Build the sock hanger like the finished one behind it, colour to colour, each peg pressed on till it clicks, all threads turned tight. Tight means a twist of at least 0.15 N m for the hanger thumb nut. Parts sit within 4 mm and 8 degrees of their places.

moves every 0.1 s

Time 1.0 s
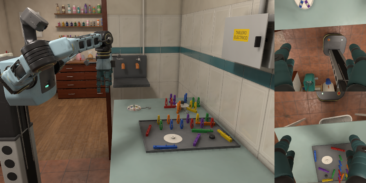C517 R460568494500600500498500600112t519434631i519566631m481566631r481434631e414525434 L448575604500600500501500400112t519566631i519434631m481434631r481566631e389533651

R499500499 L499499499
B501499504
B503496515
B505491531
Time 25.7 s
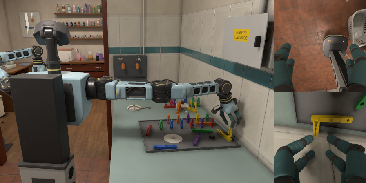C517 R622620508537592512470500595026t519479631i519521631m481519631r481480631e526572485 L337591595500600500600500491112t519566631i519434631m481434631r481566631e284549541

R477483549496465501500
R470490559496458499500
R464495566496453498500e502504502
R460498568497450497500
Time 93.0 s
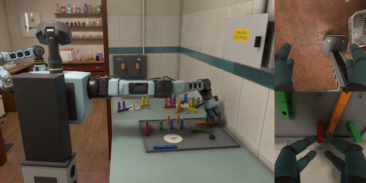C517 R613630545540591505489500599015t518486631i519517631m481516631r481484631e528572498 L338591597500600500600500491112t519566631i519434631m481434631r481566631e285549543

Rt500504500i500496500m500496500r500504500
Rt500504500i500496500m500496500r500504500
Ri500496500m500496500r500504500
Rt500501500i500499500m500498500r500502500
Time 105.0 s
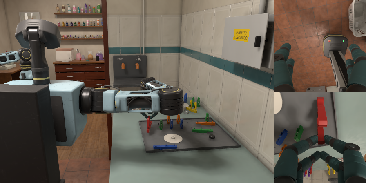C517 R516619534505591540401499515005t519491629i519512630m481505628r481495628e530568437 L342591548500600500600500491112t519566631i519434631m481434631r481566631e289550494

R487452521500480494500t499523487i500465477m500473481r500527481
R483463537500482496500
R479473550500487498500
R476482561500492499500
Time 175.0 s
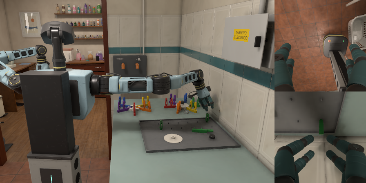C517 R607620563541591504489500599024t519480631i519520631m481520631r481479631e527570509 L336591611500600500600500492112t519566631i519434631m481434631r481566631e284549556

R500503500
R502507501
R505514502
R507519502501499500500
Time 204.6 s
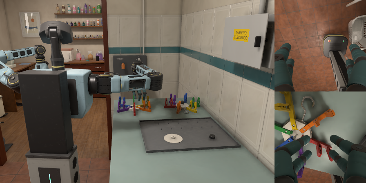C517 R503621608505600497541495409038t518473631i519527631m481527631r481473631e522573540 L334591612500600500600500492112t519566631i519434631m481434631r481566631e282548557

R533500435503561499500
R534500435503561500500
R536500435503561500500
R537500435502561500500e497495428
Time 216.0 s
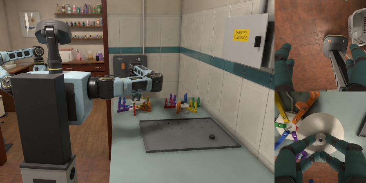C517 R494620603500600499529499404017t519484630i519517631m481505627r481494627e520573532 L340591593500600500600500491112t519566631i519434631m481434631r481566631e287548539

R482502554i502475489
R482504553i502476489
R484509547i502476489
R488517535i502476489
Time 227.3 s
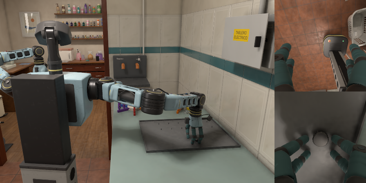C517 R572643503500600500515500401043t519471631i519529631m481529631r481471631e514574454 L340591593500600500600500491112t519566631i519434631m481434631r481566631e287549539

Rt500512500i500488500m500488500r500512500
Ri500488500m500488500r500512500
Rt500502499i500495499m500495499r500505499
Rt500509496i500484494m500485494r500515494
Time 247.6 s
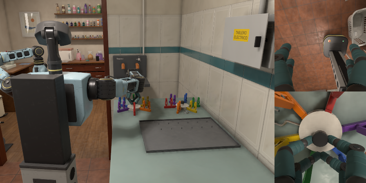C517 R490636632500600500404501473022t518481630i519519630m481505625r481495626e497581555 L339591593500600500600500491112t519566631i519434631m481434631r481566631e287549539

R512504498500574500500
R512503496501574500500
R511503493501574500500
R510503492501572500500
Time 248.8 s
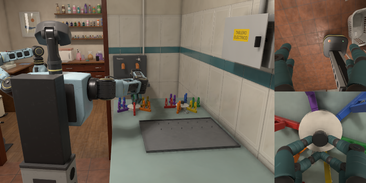C517 R496636629500600500464500593023t518481630i519520630m481506626r481495626e501582552 L339591593500600500600500491112t519566631i519434631m481434631r481566631e287549539

Rt500512496i499480493m500490495r500510495
R500502499t500499500i500500499m500499500r500499500
R500501499500499500500t500498500i500502500m500502500r500498500
R500500500500496500500t500496500i500504500m500504500r500496500
R499498501500485500500t500493500i500507501m500513502r500488502
R497497503500469499500t501492501i500508501m500515504r500485504
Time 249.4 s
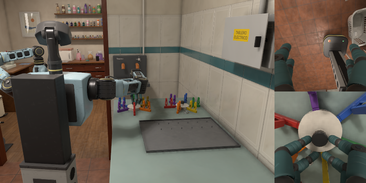C517 R496636630500600500456500590035t518474630i519525630m481513627r481487627e501582552 L340591593500600500600500491112t519566631i519434631m481434631r481566631e287549539

R494497504500452499500t501497501i500504501m500515504r500486504
R492498505500438500500m500510503r500490503
R490499505500429500500m500507501r500493501
R489499504500425500500m500504501r500496501
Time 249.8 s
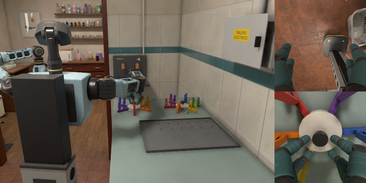C517 R493636632500600500409500542039t519473631i519528631m481526631r481475631e499581554 L339591593500600500600500491112t519566631i519434631m481434631r481566631e287549539

R488499501500423500500
R488499498499423500500
R488499495499423500500r500499500
R489500493500423500500
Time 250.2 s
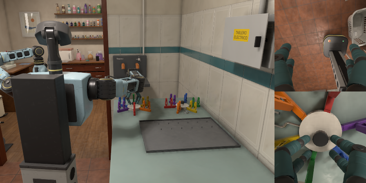C517 R489635632500600500409500458039t519473631i519528631m481527631r481473631e497581555 L339591593500600500600500491112t519566631i519434631m481434631r481566631e287549539

R491500491500423500500
R493500489500423500500
R495500488500423500500
R497500487499422500500
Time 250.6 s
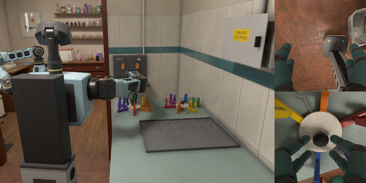C517 R487636629501600500474500403039t519473631i519528631m481527631r481473631e500581553 L339591593500600500600500491112t519566631i519434631m481434631r481566631e287549539

R500500487499422500500
R503499487499423500500
R506499487500423500500
R508499489500423500500
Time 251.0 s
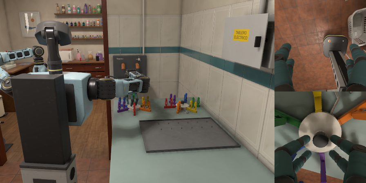C517 R487636625501600500557500418039t519473631i519528631m481527631r481473631e504580550 L339591593500600500600500491112t519566631i519434631m481434631r481566631e287549539

R509500491499423500500
R511500493499423500500
R511499496499423500500
R512499498500422500500
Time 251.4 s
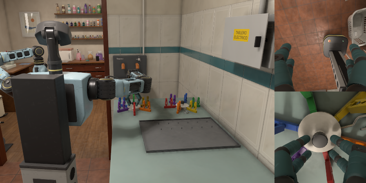C517 R491636623501600500600499491039t519473631i519528631m481527631r481473631e507580548 L340591593500600500600500491112t519566631i519434631m481434631r481566631e287549539

R512499501500422500500
R511499503499422500500
R510499505499423500500
R508499507499424500500
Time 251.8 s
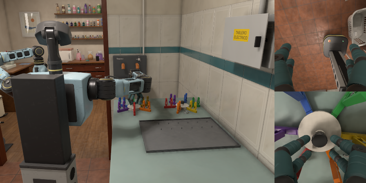C517 R494636624501600500571500571039t519473631i519528631m481527631r481473631e507579548 L340591593500600500600500491112t519566631i519434631m481434631r481566631e287549539

R506499508500432500500
R504499507500446500500
R502500504500463500500
R501500501500480500500
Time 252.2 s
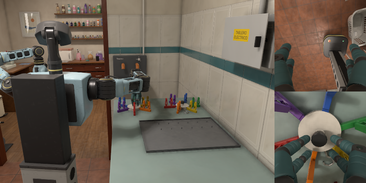C517 R496636627500600500520500598039t519473631i519528631m481527631r481473631e505579550 L340591593500600500600500491112t519566631i519434631m481434631r481566631e287549539

R501500500500491500500
hold
R500499499
hold
Rt500501500i500499500m500499500r500501500
Rt500506499i500492498m500491498r500508498
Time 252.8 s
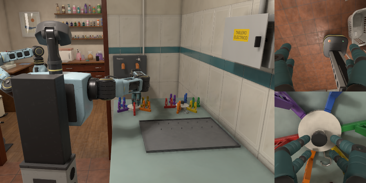C517 R496636627500600500515500599039t519473631i519528631m481527631r481473631e504579550 L340591593500600500600500491112t519566631i519434631m481434631r481566631e287549539

R500499498t500505500i500496500m500495500r500505500
Ri500497500m500497500r500503500
Rt500508498i500487497m500488497r500512497
R500500498t500518493i500473489m500473489r500527489
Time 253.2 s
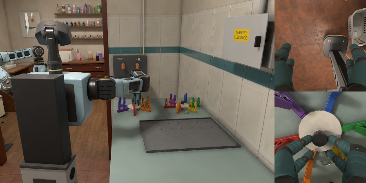C517 R496635627500600500515500599027t519479631i519521630m481520630r481479630e505579550 L340591593500600500600500491112t519566631i519434631m481434631r481566631e287549539

Rt500524489i500465481m500465481r500535481
Ri500467482m500475485r500525485
Rt500524489i500465481m500481488r500519489
Rt500524490m500481489
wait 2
R501501499
R500502498500502500500
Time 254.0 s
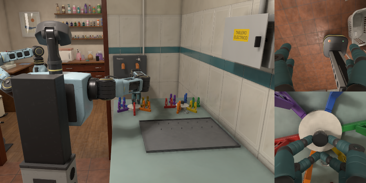C517 R496636626500600500515500599022t519481630i519519630m481505626r481495625e505579550 L340591593500600500600500491112t519566631i519434631m481434631r481566631e287549539

R500503497500511500500
R499504495500524500500
R498504492500542500500
R496504491500558500500
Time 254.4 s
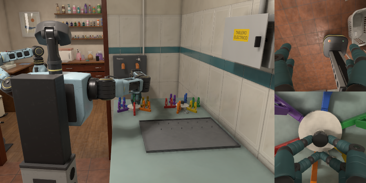C517 R496636625500600500537500593022t519481630i519519630m481505626r481495625e506579549 L339591593500600500600500491112t519566631i519434631m481434631r481566631e287549539

R494503490500568500500e506500495
R492503491500572500500
R491503493500573500500
R490504495500573500500
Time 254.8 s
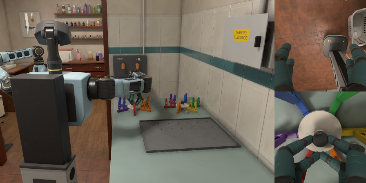C517 R493636623500600501591500541022t519481630i519519630m481505626r481495625e508579547 L339591593500600500600500491112t519566631i519434631m481434631r481566631e287549539

R489504498500574500500
R489503500499574501500
R490503502499574501500
R491503505499574501500
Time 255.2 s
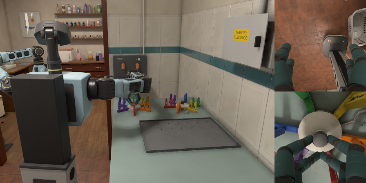C517 R489636623500600501592500461022t519481630i519519630m481505626r481495625e507580548 L339591593500600500600500491112t519566631i519434631m481434631r481566631e287549539

R492504506500574500500
R494504508500574500500
R496504509500574500500
R498503510500574501500
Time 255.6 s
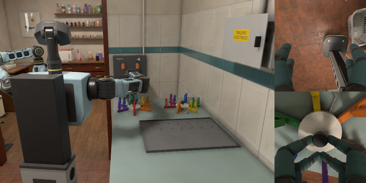C517 R487636626500600501534500406022t519481630i519519630m481505626r481495625e504581551 L339592593500600500600500491112t519566631i519434631m481434631r481566631e287549539

R500503510500574501500
R503503510500574501500
R505503509500574501500
R507503508501574500500
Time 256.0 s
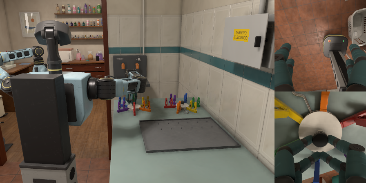C517 R487636629500600500454500411022t519481630i519519630m481505626r481495625e500581553 L339592593500600500600500491112t519566631i519434631m481434631r481566631e287549539

R509504507501574500500
R511504505501574500500
R512504503500574501500
R513504501500574501500
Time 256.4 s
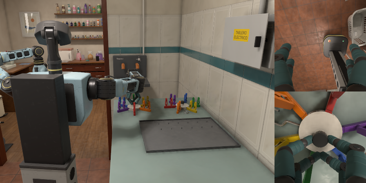C517 R490636632500600500404501473022t519481630i519519630m481505626r481495625e497581555 L339591593500600500600500491112t519566631i519434631m481434631r481566631e287549539

R512503498501574500500
R512503496501573500500
R511504494501573500500
R510504492500572500500
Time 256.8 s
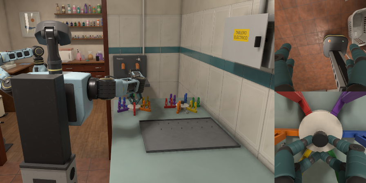C517 R494636631500600500415500552022t519481630i519519630m481505626r481495625e498581554 L339591593500600500600500491112t519566631i519434631m481434631r481566631e287549539

R508504491500563500500
R505504492500550500500
R503504495500531500500
R502504497500516500500
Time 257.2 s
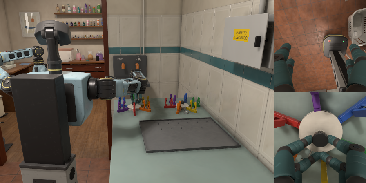C517 R495636629500600500459500591022t519481630i519519630m481505626r481495625e501582552 L339591593500600500600500491112t519566631i519434631m481434631r481566631e287549539

hold
hold
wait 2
R500503499t500512496i500480493m500490495r500510495
R500502499t500499500i500499500m500501500r500501500
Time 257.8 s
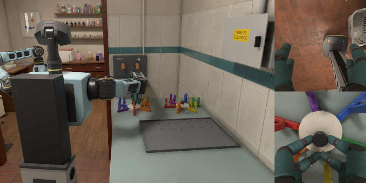C517 R496636629500600500464500593023t519481630i519520630m481505626r481494626e501582552 L339591593500600500600500491112t519566631i519434631m481434631r481566631e287549539

R500500499500498499500t500498500i500502500m500502500r500498500
R500499500500493499500t500496500i500504500m500504500r500496500
R499498502500478499500t500493500i500507500m500512502r500488502
R496497504500461500500t500492501i500508501m500515504r500485504
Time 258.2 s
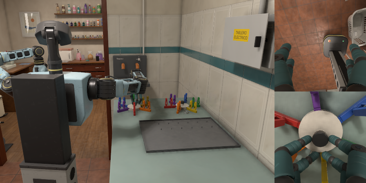C517 R496636629501600500452501588035t519474630i519525630m481513627r481487627e501582553 L340591593500600500600500491112t519566631i519434631m481434631r481566631e287549539

R493497505500444500500t500497501i500504501m500515504r500485504
R491498505500433500500m500511503r500489503
R490499504500426500500
R489500502500424500500r500496501
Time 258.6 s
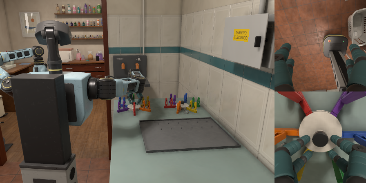C517 R493636632500600500405500532039t519473631i519528631m481526631r481474631e498581555 L339591593500600500600500491112t519566631i519434631m481434631r481566631e287549539

R488500500500423500500m500502500
R488499497500423500500
R489499494500423500500
R490499492500423499500m500501500
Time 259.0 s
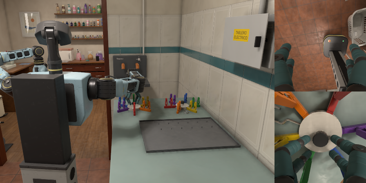C517 R489636631501600500414501448039t519473631i519528631m481527631r481473631e498581555 L339591593500600500600500491112t519566631i519434631m481434631r481566631e287549539

R492500490500423499500
R494500489499423500500
R496500488499423500500
R498500487499427500500
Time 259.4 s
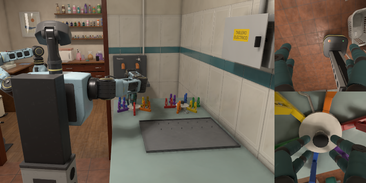C517 R487636628501600500484500401039t519473631i519528631m481527631r481473631e501581553 L339591593500600500600500491112t519566631i519434631m481434631r481566631e287549539

R500499489499439500500
R501499491500454500500
R501499494500472500500
R501500497500486500500
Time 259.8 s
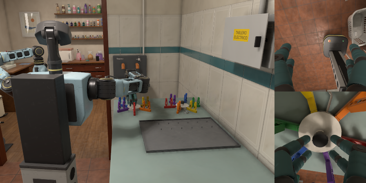C517 R487636626501600500533500406039t519473631i519528631m481527631r481473631e504581551 L340591593500600500600500491112t519566631i519434631m481434631r481566631e287549539

hold
R500500499
hold
hold
R500495498
